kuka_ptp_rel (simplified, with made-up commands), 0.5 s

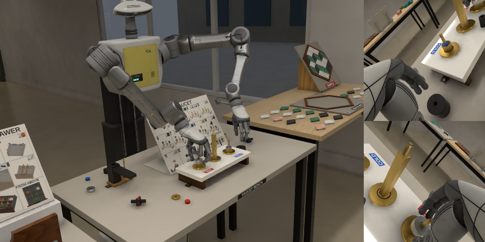R joints 90 48 -127 104 19 -33 110, 666 -139 99, 1 -2 -100, 95 32 0, 41, tips 14 22 134, 25 79 136, 7 79 135, -11 44 71. L joints 86 61 -130 112 2 -28 112, 598 212 87, 0 0 -100, -91 41 0, 61, tips 12 -12 134, 25 -90 135, 7 -90 135, -11 -43 71. Torso joints 808. Base. Camera 1692 -1122 717, -72 63 -30, 67 74 -6

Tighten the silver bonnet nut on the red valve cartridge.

R: PTP_REL {A1 -1.02, A2 -2.05, A3 -1.65, A4 -22.29, A5 -15.06, A6 52.47, A7 -28.83}
L: PTP_REL {A1 0.41, A2 0.15, A3 -0.18, A4 0.29, A5 0.24, A6 0.01, A7 -0.09}
L: GRIP(61.2)
SET_torso({t1 -2.5})
